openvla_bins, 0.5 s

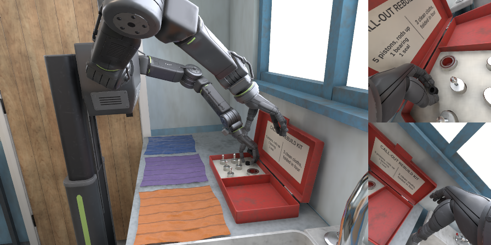R 217 28 677, 5 96 29, 99 -7 8, 81, tips 13 -10 103, 18 89 104, 3 90 105, -11 90 102, -24 88 86. L 276 168 1058, -3 98 21, -87 -13 47, 23, tips 13 -21 104, 20 -56 105, 5 -58 105, -9 -36 47, -18 -35 43. Base. Camera 514, -5 -96 -28

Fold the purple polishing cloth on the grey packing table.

128 128 128 128 128 128 255 128 128 128 128 128 128 128 128 128 128 128 128 128 128 128 123 94 122 128 125 127 77 128 128 128 128 127 128 128 128 128 129 130 132 128 129 131 128 128 128
